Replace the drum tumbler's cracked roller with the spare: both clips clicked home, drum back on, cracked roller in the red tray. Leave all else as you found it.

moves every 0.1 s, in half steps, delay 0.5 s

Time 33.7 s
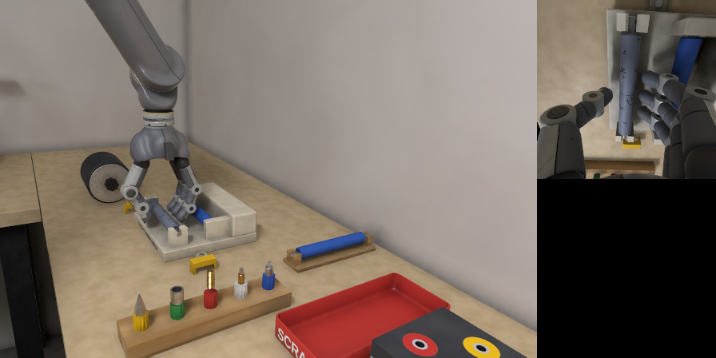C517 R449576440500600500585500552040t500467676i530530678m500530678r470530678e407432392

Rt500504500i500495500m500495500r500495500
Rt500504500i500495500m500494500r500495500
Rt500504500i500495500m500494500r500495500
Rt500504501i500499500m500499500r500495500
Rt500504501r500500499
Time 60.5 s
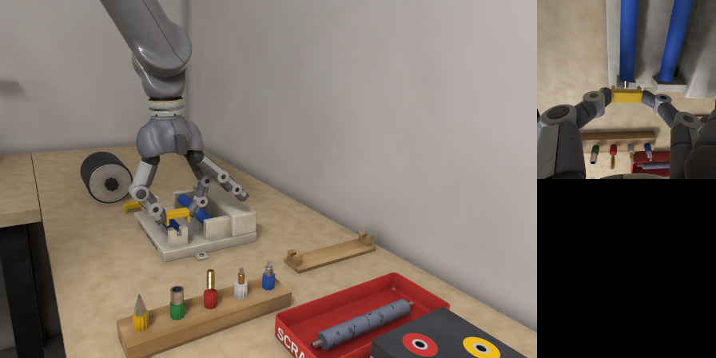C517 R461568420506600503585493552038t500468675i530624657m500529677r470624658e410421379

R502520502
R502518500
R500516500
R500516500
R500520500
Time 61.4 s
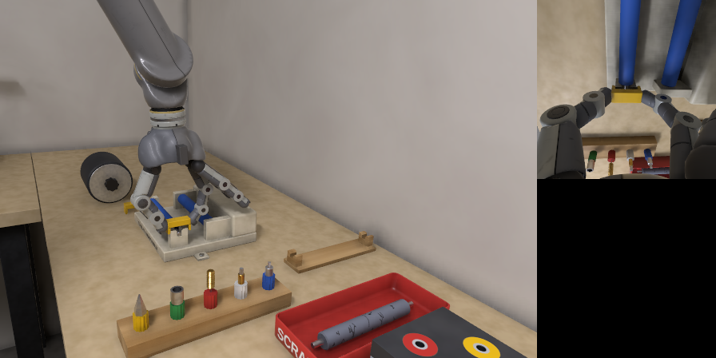C517 R461573420506600503585493553038t500468675i530626655m500529677r470626655e412424381

R500530500
R500524498
R500516498
R500512498
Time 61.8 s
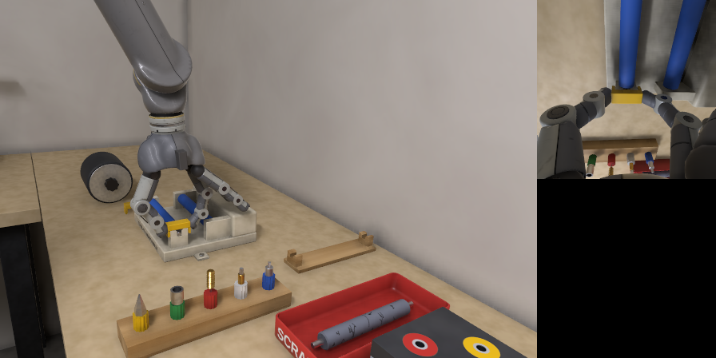C517 R461575420506600504585493552037t500469675i530626655m500529677r470626655e413425382

R500510498
R500508498
hold
hold
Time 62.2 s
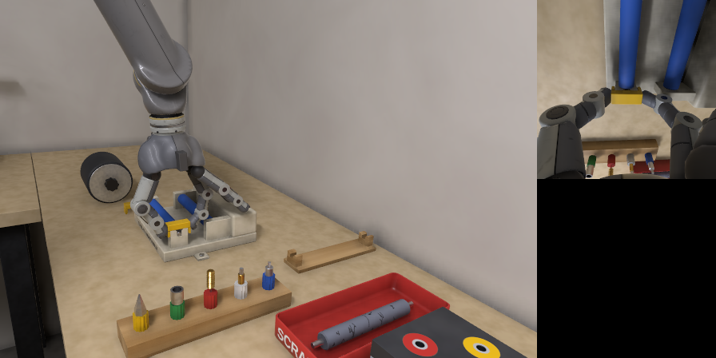C517 R461575420506600504585493553037t500469674i530626655m500529676r470626655e413425382

R500504498
R500500498
hold
R500500498
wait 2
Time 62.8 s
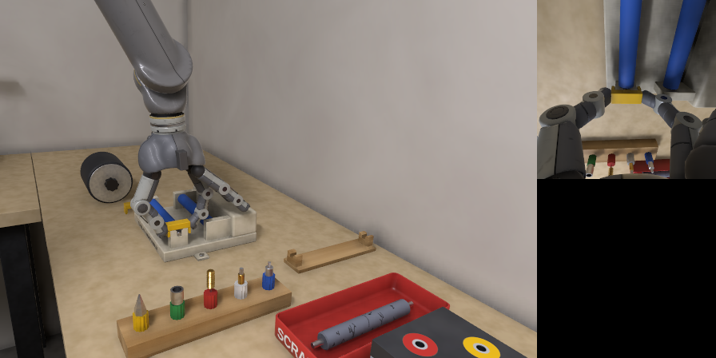C517 R461575420506600504585493553038t500468675i530626655m500529677r470626655e413425382

Rt500518495m500473491
Rt500501500m500499500
Rt500499500m500501500
Rt500497500m500502500
Rt500497500m500502500
Rt500494500m500505500
Rt500494500i500499501m500507500r500499501
Rm500505500
hold
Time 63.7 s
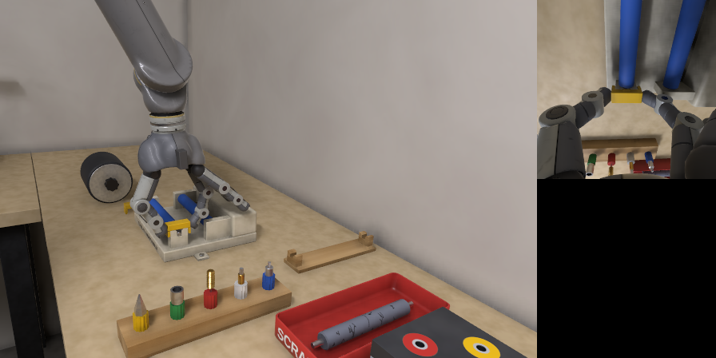C517 R461574420506600504585493553042t500466675i530626655m500532677r470626655e412425382

Rm500501501
hold
Rt500500501
hold
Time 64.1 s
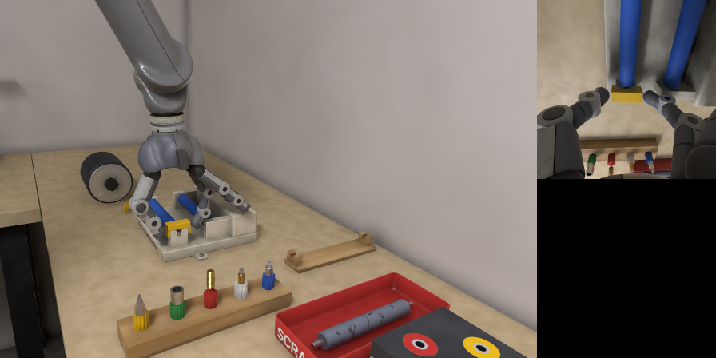C517 R461574420506600503585493553053t500461675i530626656m500537677r470626656e413425382

hold
R500480500
R498460504
R484450522
R467454545
R451472567
R441490582
R436500588
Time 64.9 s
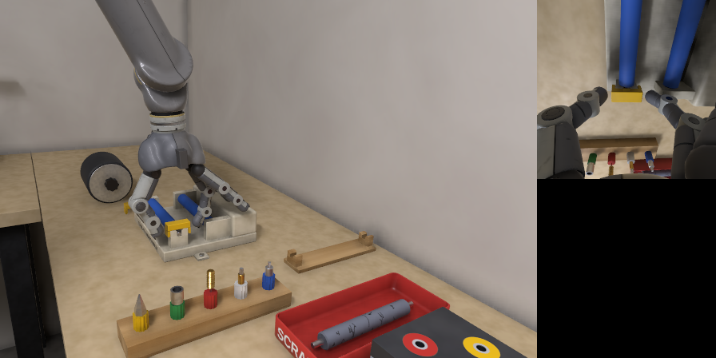C517 R461573420506600503585493553056t500459676i530625656m500539678r470625656e412424381

R437502586
R437500586
R437500586
R437502586
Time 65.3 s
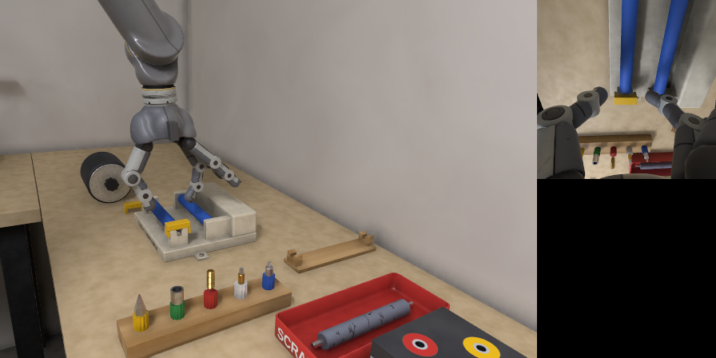C517 R455563429506600504585493553056t500460676i530625656m500539678r470625656e404421380

R439506584
R446526575
R455546562502502500500
R474556537
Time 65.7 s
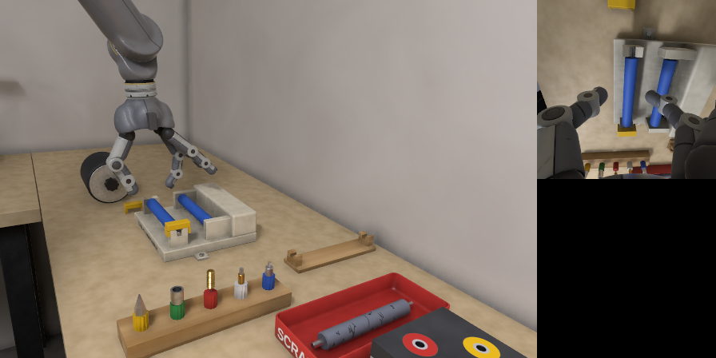C517 R440563449506600503585493553056t500460676i530625656m500539678r470625656e395426388

R488552515
R498530502
hold
R502500498
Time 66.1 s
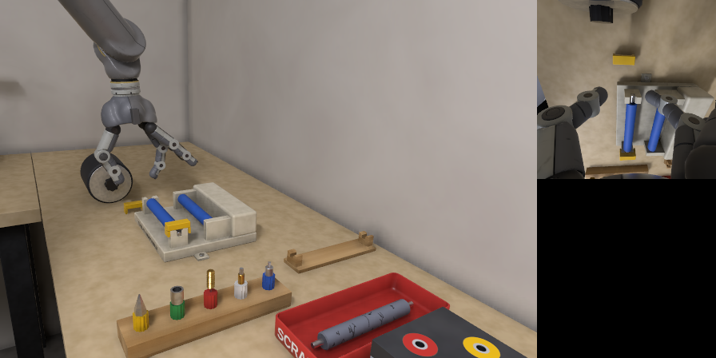C517 R427566467506600503585493553056t500460676i530625656m500539678r470625656e388435397

hold
hold
hold
R498522500
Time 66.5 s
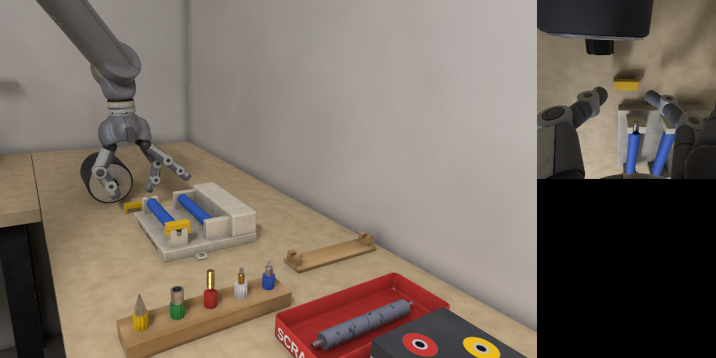C517 R423576472506600503585493552056t500460676i530625656m500539678r470625656e387443403

R498544502500502500500
R498546502
R500530500
R500514498
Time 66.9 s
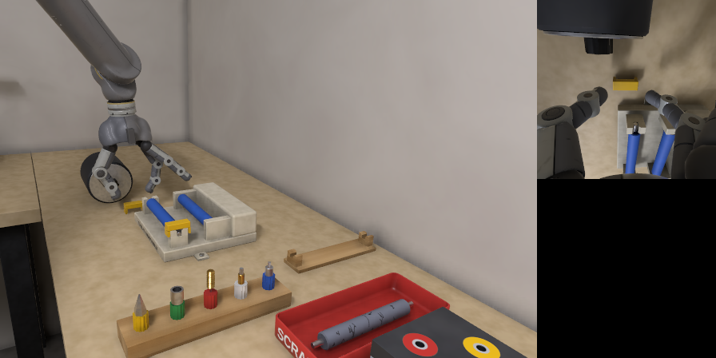C517 R423576472506600504585493552056t500460676i530625656m500539678r470625656e387442402

hold
hold
hold
Rt500505500m500495500
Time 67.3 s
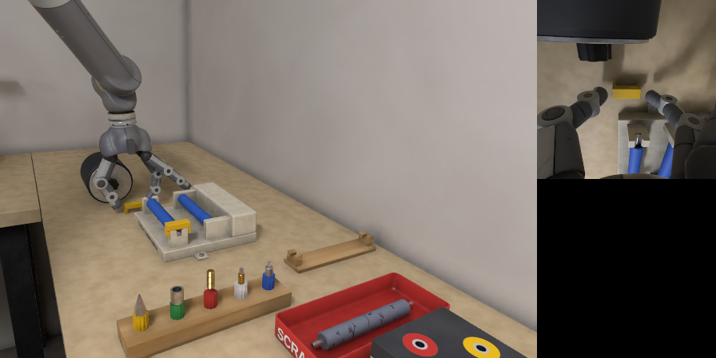C517 R423583473506600503586493551056t500460676i530625656m500539678r470625656e387447405

Rm500494500
Rt500505500
Rt500506500m500494500
Rt500506500m500494500
Rt500506500m500494500
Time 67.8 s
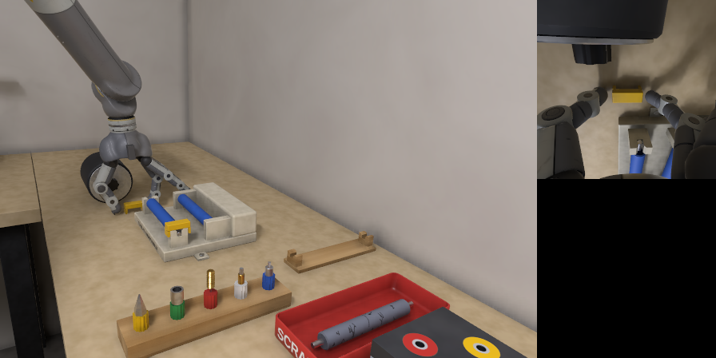C517 R423585472506600504586493551056t500460676i530625656m500539678r470625656e388448406

Rt500506498i500499501m500490497r500499501
Rt500519494i500494505m500470489r500493506
Rt500531487i500493506m500453477
Rt500535485i500493506m500450473r500493506
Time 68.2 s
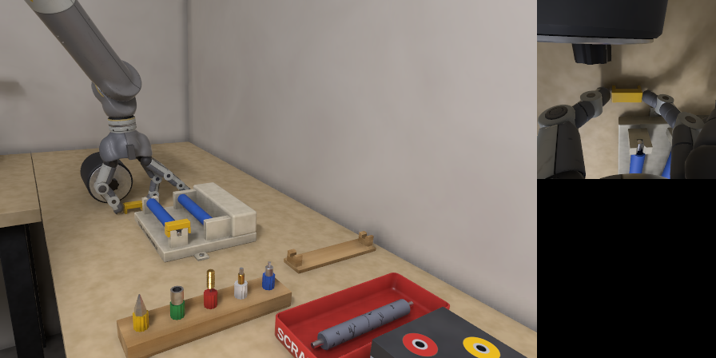C517 R423585472506600504586493551045t500465676i530625656m500533678r470625656e388448406

R500496500t500535485i500492506m500449473r500492506
R500478500i500492506r500492506
R500456498i500492506r500492506
R505430494i500492505r500492505
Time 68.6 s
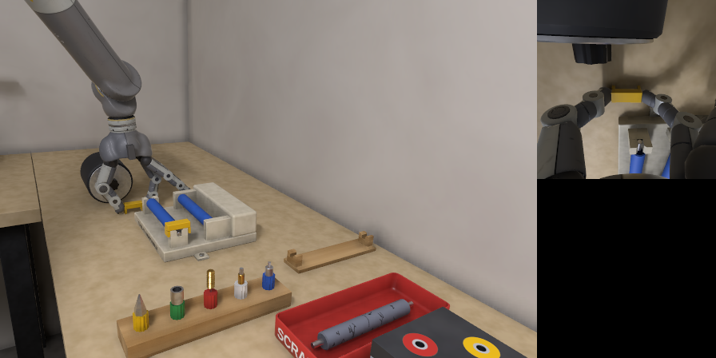C517 R423585472506600504586493551040t500467676i530624658m500530678r470624658e388448406

R513414487i500492505r500492505
R533424471500498500500i500492505r500492505
R551446453i500492505r500492505
R556478448i500492504
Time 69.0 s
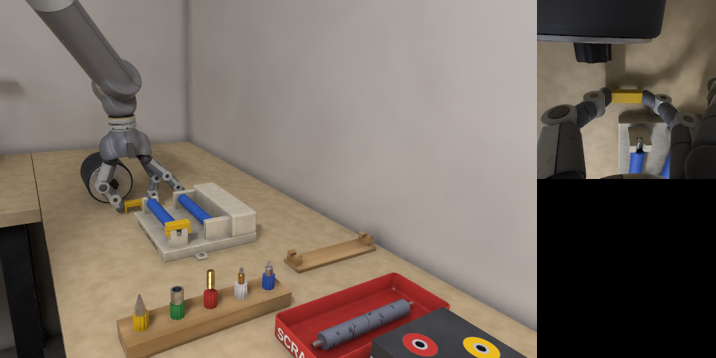C517 R423584472506600504586493551038t500469675i530616664m500530678r470616664e387447405

R549504455
R529520473498500500500
R511522489i500497501
R502516496
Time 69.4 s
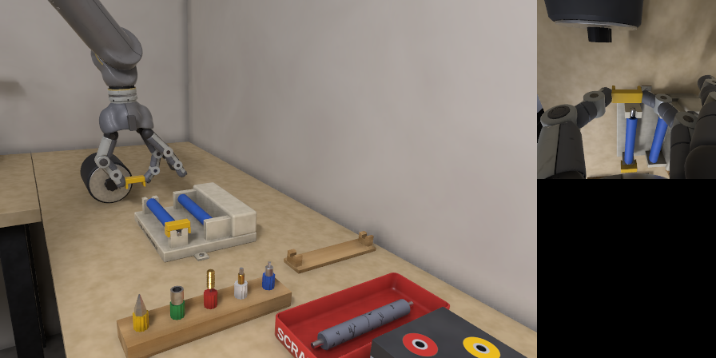C517 R427567469506600504585492552038t500469675i530605671m500530678r470605671e388436398

hold
hold
hold
Ri500515492r500514491
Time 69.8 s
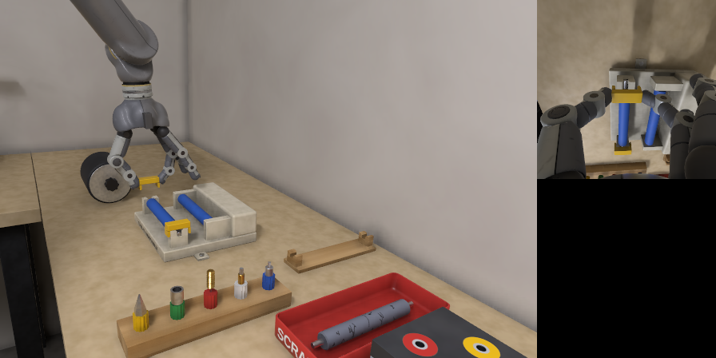C517 R437566460506600504585493552038t500469675i530597675m500530678r470599675e393432394

Ri500519489r500518488
Ri500519488r500518488
Ri500518487r500517487
Ri500513490r500512490
Ri500509493
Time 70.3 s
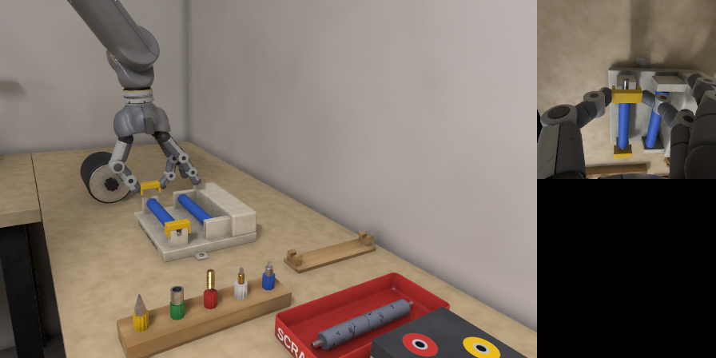C517 R437568459506600504585493552038t500469675i530595676m500530678r470599675e394433395

Ri500505495
hold
hold
R500508502
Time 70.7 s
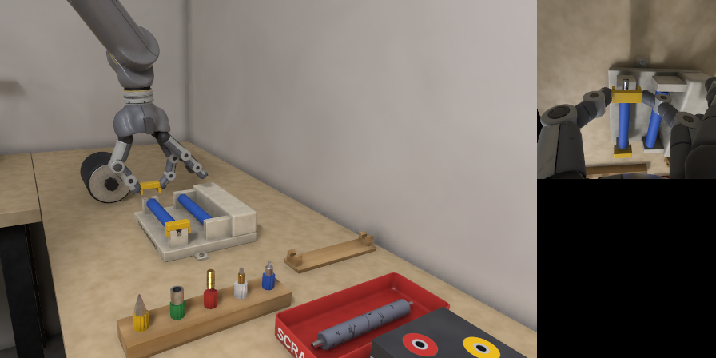C517 R437568459506600504585493552038t500469675i530616664m500530678r470619662e394433395

R500516504
R502520502
R502518502
R500516500
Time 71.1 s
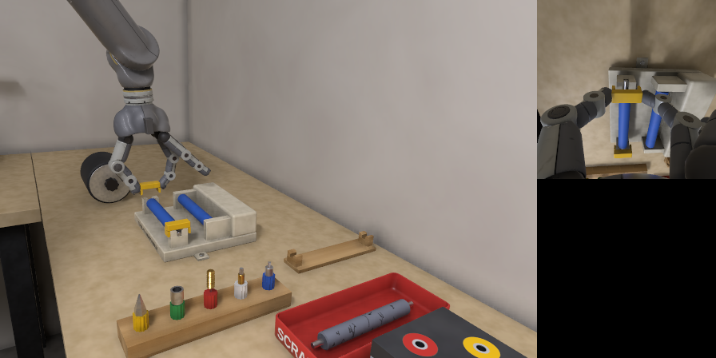C517 R437568459506600504585493552038t500469675i530625657m500530678r470624657e394433395

R500516500
R500518500
R500520500
R500528500
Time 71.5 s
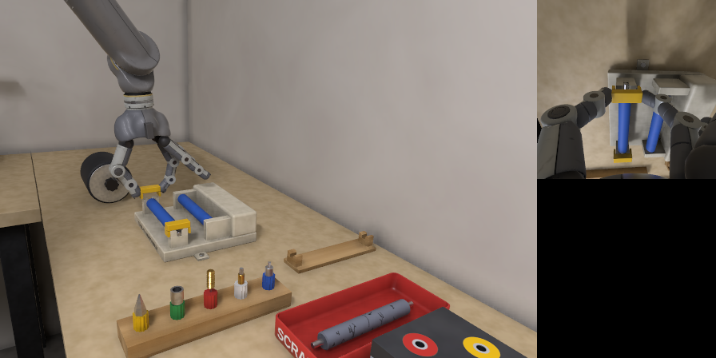C517 R437571460506600503585493552038t500469675i530626655m500530678r470624657e394435396

R500534500
R500534500
R500532500
R500526500
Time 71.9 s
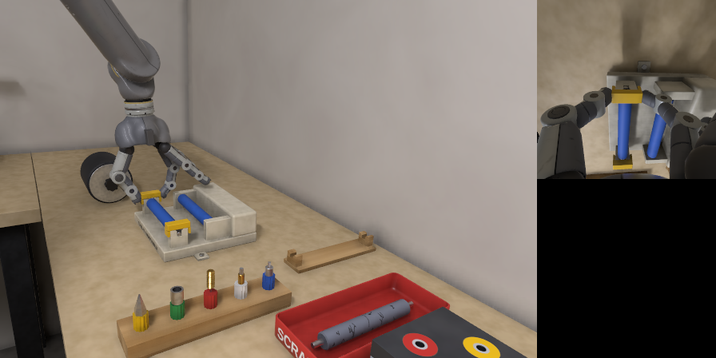C517 R437574460506600504585493552038t500469675i530626655m500530678r470624657e395436398

R500518500
R500514500
R500510500
hold
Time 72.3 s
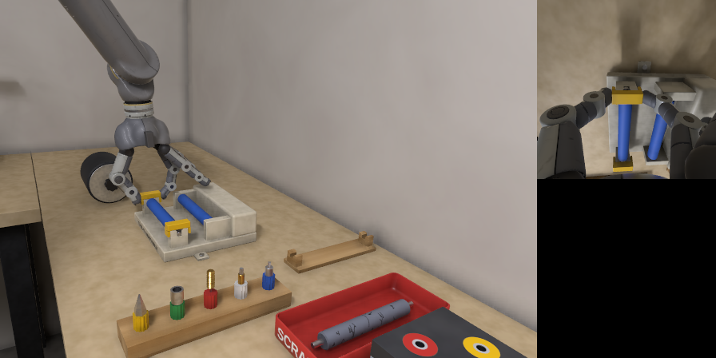C517 R437575460506600504585492552037t500469674i530626655m500530677r470624657e395437398

hold
R500504500
R500498500
hold
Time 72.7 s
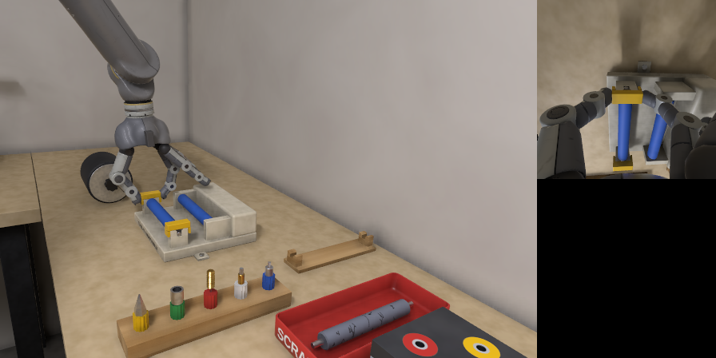C517 R437574460506600504585493552037t500469674i530626655m500530677r470624657e395437398

hold
Rt500526491m500460483
Rt500509497m500485496r500501499
Rt500499500m500501500r500501500
R500500500t500498500m500502500
Rt500497500m500502500
Rt500496500m500503500r500500501
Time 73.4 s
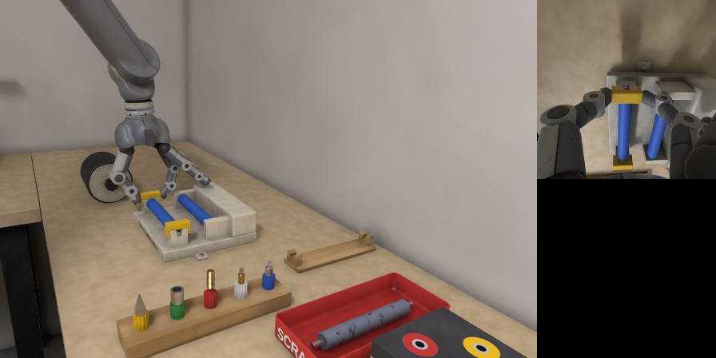C517 R437574460506600504585493552038t500469675i530626655m500530677r470624657e395436398

Rt500493500i500500501m500506500r500501500
Ri500499501
Rt500496501
Ri500498502
R500498500
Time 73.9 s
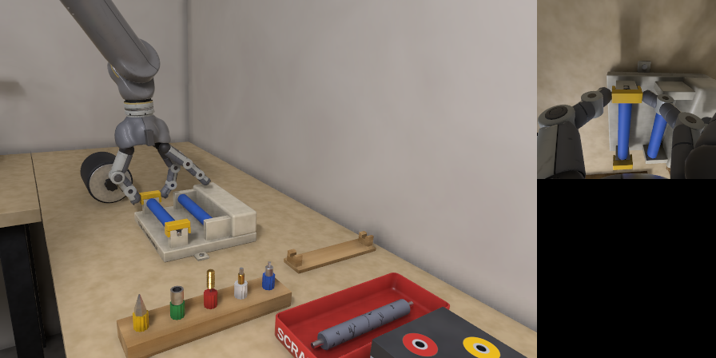C517 R437574460506600504585493552044t500466675i530626655m500533678r470624657e395436397

R500488500
R500476500
R500462500
R500454500
R500452500
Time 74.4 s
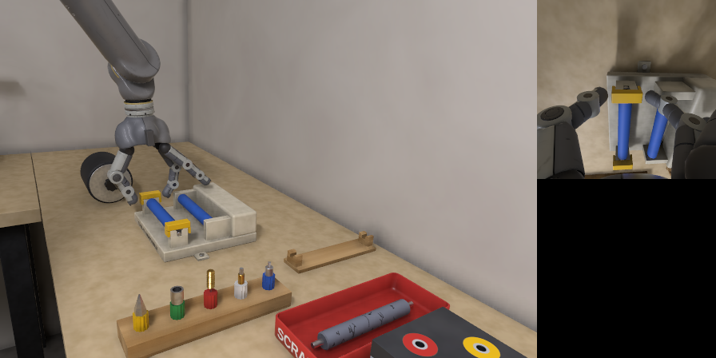C517 R437574460506600504585493552056t500460676i530625656m500539678r470625657e395436398

R500458500
R500476500
hold
R500500500
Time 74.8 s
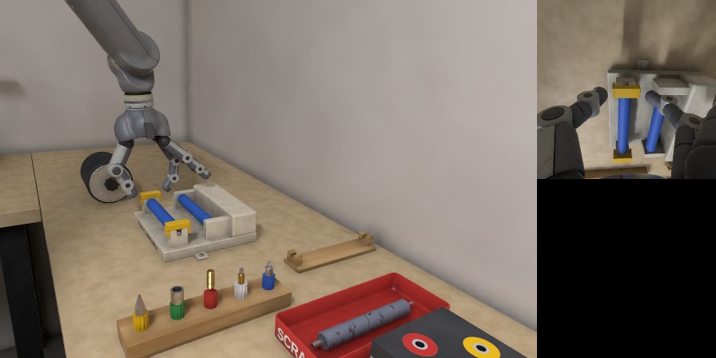C517 R437569460506600504585493552056t500460676i530625657m500539678r470625657e394433395

hold
Rt500499500
Rt500492503i500495504m500507503r500495504
Rt500475505i500485511m500523504r500485511
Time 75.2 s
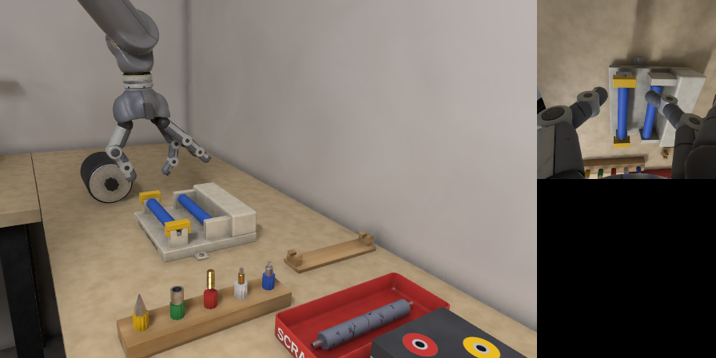C517 R437560460506600504585493552056t500460676i530625657m500539678r470625657e393429392

Rt500459503i500474517m500541502r500474517
Rt500455498i500471517m500542498r500471517
Rt500468496m500527497
Rm500516497
Rt500492497m500507498
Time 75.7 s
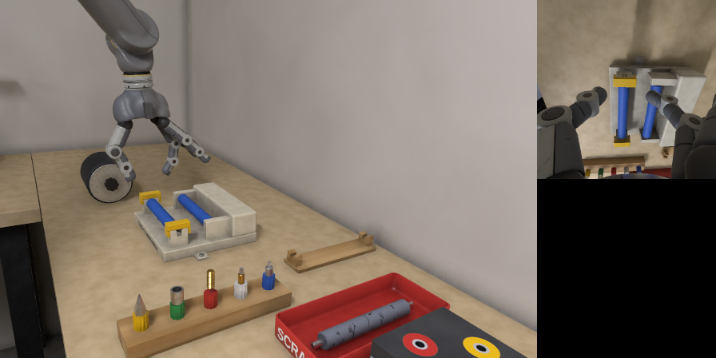C517 R437560460506600504585493552063t500456677i530622659m500542679r470622659e393429392

Rt500497498
R500496502t500502499i500495501m500497500r500495501
R491478509t500511499i500487500m500488500r500487500
R478464520
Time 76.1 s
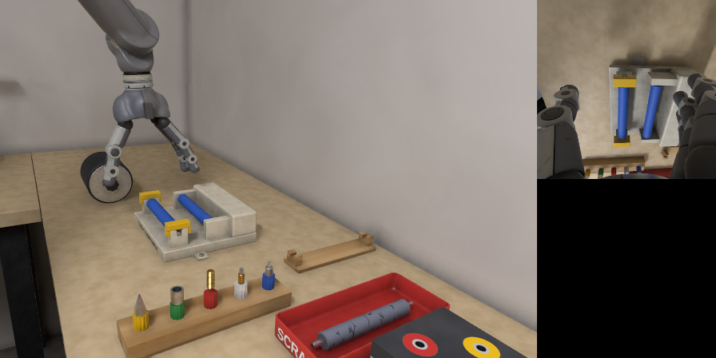C517 R437560460506600504585493552150t500412678i530593677m500585680r470593677e393429392

R453472541498500502500t500510499i500490499m500490499r500489499
R433490561498500504500t500501501i500501500m500501500r500500501
R424502570498500504500t500513503i500494502m500494501r500493502
R422500570498500504500t500500499i500497500m500497500r500498500
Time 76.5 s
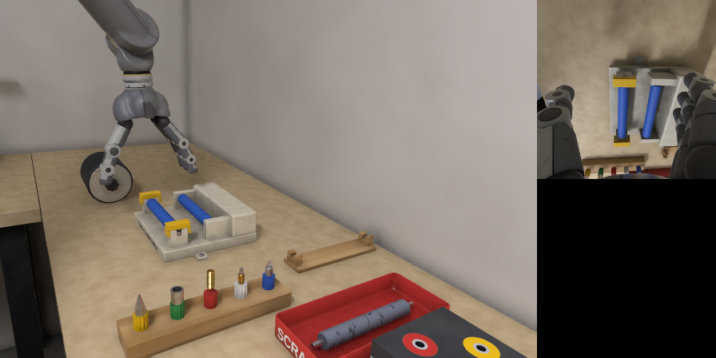C517 R437560460506600504585493552152t500410677i530588678m500588679r470589678e393429392

R424500568498500504500t500501498m500497499
R426500571498498504500t500498498i500502499m500501499r500502499
R424502568500498504500t500514502i500494501m500493501r500493501
R429500563500500504500t500501500i500501500m500499500r500500499
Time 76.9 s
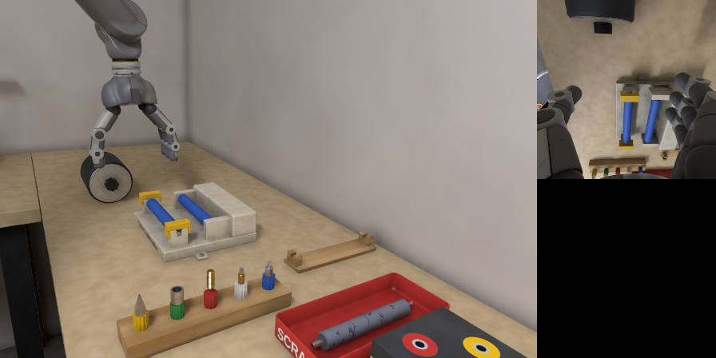C517 R428555469505600503585495552133t500420676i530577678m500577678r470577678e388430393

R442500552t500508502i500495501m500495501r500495501
R460500538t500494498i500503499m500504499r500503499
R478500520i500502499m500503499
hold
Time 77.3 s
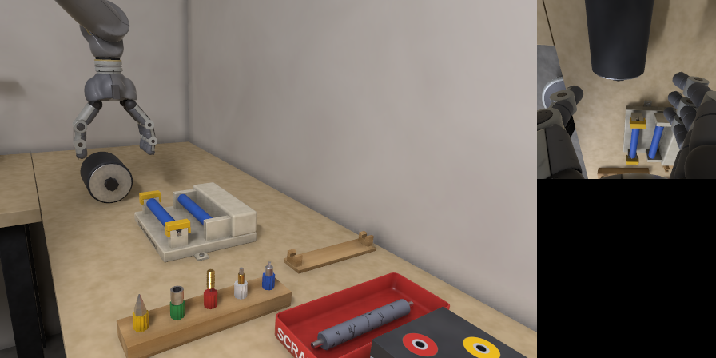C517 R408555486502600500585499552129t500423676i530575678m500575678r470575678e382440401

Rr500502500
Rt500499500
R502504500
R504522502
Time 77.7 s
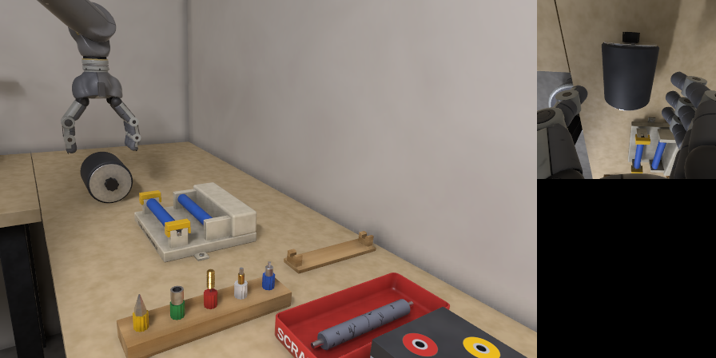C517 R397555496501600499585500552119t500429677i530572679m500571679r470571679e378449406

R506546505
R504568502
R502576502
R502566500
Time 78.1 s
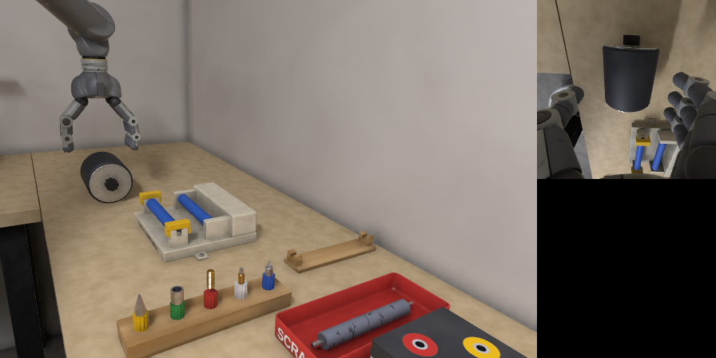C517 R396555497500600500585500552128t500424676i530574678m500574678r470575678e378450407

R502552500
R500536500
R500524500
R500510500
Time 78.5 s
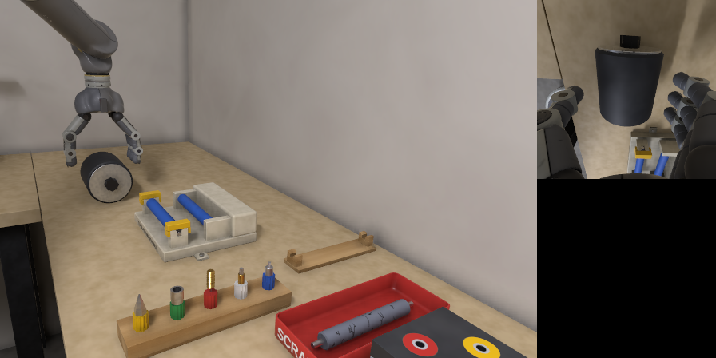C517 R397567497500600499585500552128t500423676i530574678m500574678r470575678e379455409

hold
hold
R500500500
hold
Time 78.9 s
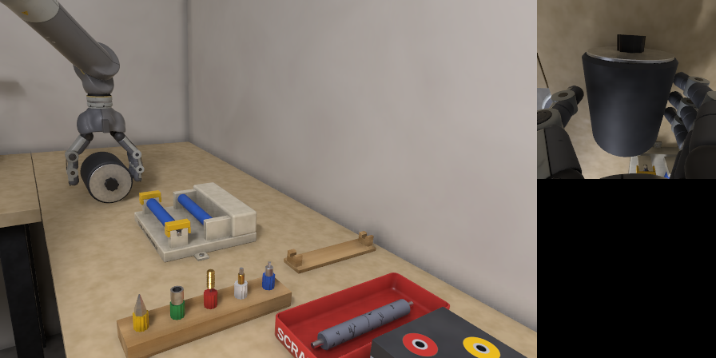C517 R397577497500600500585500552128t500423676i530574678m500574678r470575678e379461412

Rt500506500i500495500m500494500r500496500
hold
Rt500505500i500495500m500494500r500496500
Ri500495500m500494500r500495500
Ri500495500m500494500r500495500
Rt500502500i500495500m500494500r500495500
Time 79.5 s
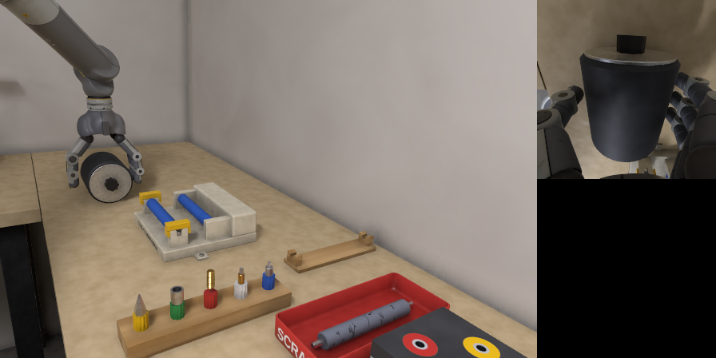C517 R397578497500600500585500552128t500423676i530574678m500574678r470575678e379462412

Rt500503500i500494500m500494500r500495500
Rt500504500i500494500m500499500r500495500
Rt500504500i500494500r500495500
Rt500504500i500494500r500495500
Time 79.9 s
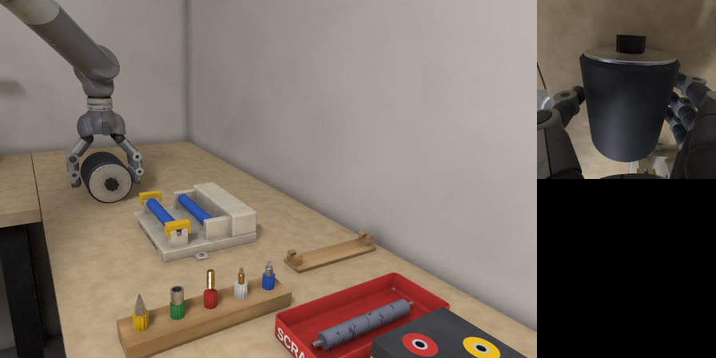C517 R397578497500600500585500552116t500428676i530569678m500568678r470570678e379462412

Rt500502500i500499500r500495500
Rt500499500r500499500
Rt500510501i500494501m500494501r500496501
Rt500521501i500489501m500489501r500491501
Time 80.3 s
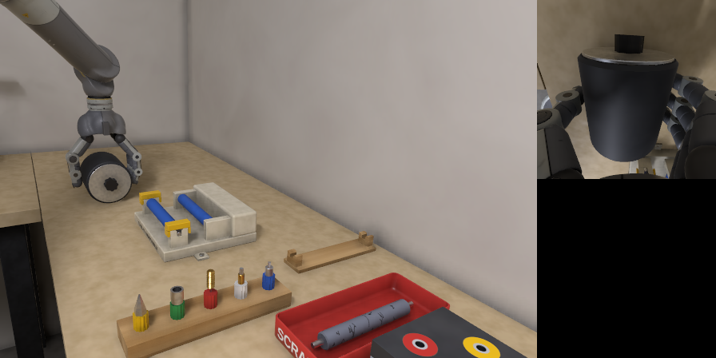C517 R398578497500600500585500552109t500430676i530563678m500563678r470564678e379462412

Rt500529499i500485500m500485500r500486500
Ri500485500
R500488500t500527499i500483500m500485500r500485500
R500464500
R502434498
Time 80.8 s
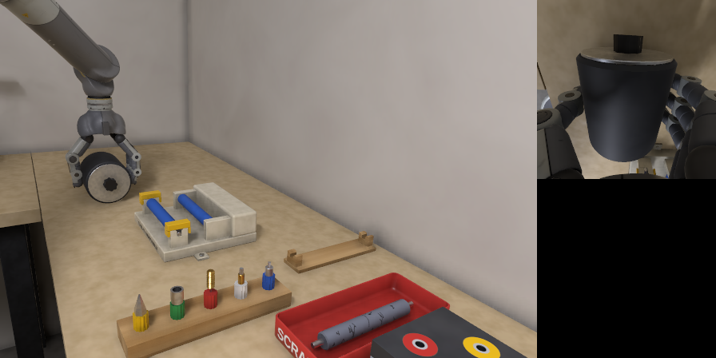C517 R398578497500600500585500552105t500433676i530561678m500561678r470561678e379462412

R509406493e494450479
R522404480
R542416462
R562442444
R573468435
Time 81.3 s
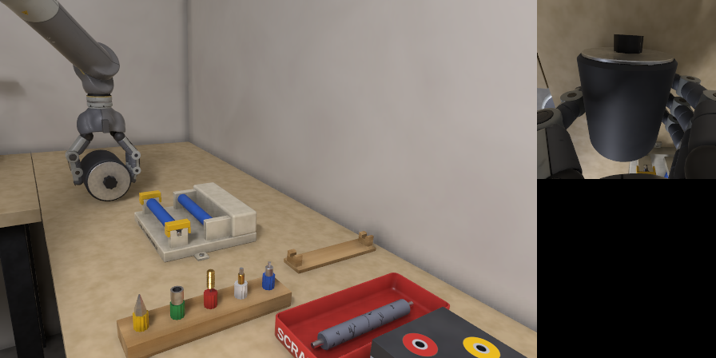C517 R397577497500600500585500552103t500434676i530560678m500560678r470560678e379460412

R578488430
R580494428
R582496428
R580496428
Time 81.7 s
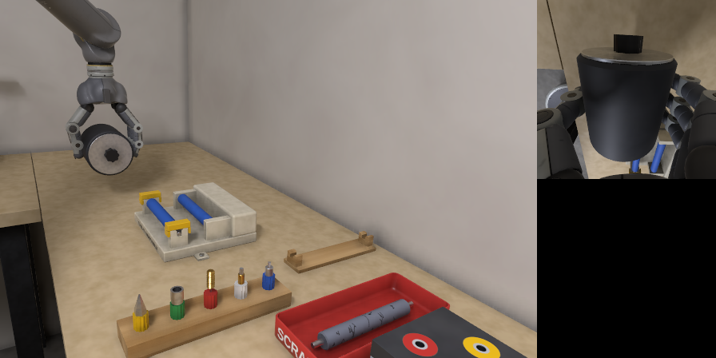C517 R402556493500600500585499552103t500434676i530560678m500560678r470560678e380447405

R580496428
R580496428
R580498428
R580498428
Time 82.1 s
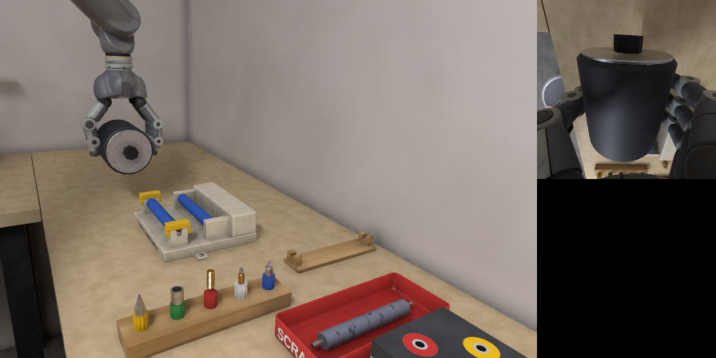C517 R419552478500600500585500552103t500434676i530560678m500560678r470560678e386435397

R573508433
R565526441
R547544459
R522548480
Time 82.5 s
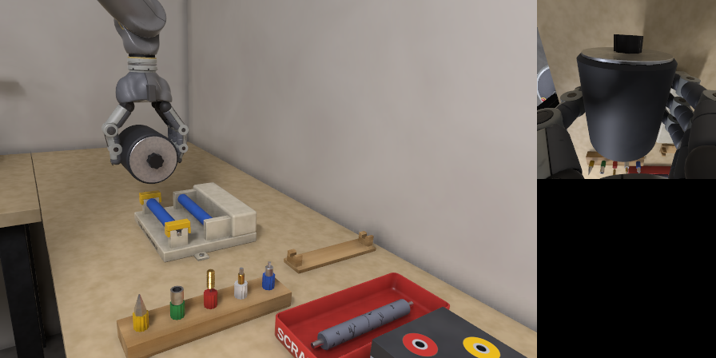C517 R438552462500600500585500552103t500434676i530560678m500560678r470560678e395429391

R502540496
R498528500
R500516500
R500504500
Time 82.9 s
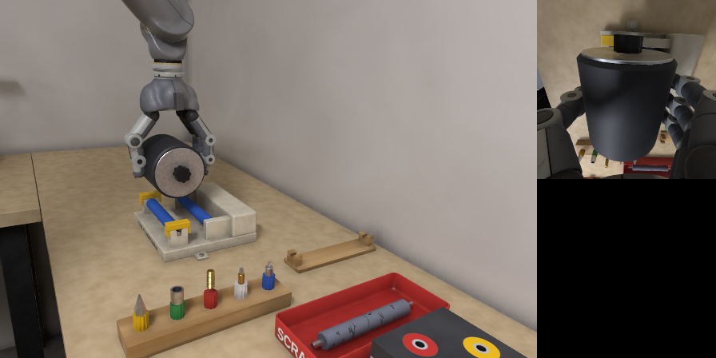C517 R454555447500600500585500552103t500434676i530560678m500560678r470560678e403426387

hold
hold
R496502500t500514500i500492500m500493500r500492500
Rt500499500i500499500m500499500r500499500
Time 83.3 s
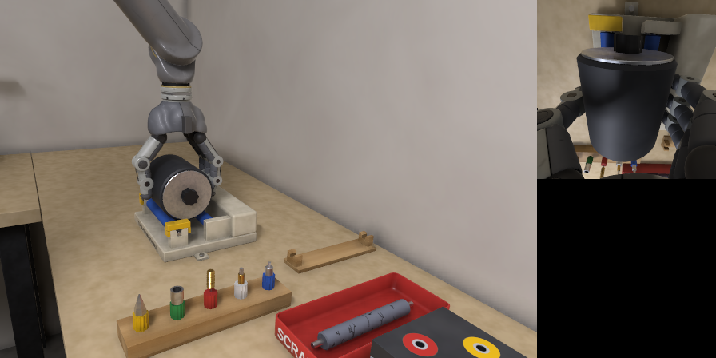C517 R457565444500600500585500552103t500434676i530560678m500560678r470560678e407430390

Rt500498500i500501500m500501500r500501500
Rt500497500i500502500m500503500r500503500
Rt500497500i500503500m500503500r500503500
Rt500493500i500508500m500508500r500508500
